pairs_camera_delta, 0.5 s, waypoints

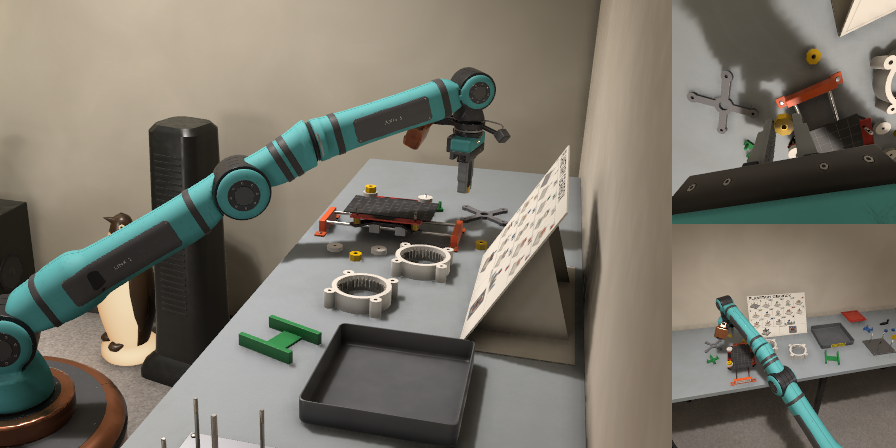R 294 -88 1869, -2 93 35, -44 31 -84, 24. Base. Camera 687, 2 -94 -35

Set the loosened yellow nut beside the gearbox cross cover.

position x=+5 y=+0 z=-4 rotation rx=-0.1 ry=+1.0 rz=+0.5 grip=-6 | base forward=+0 left=+0 turn_left=+0.0
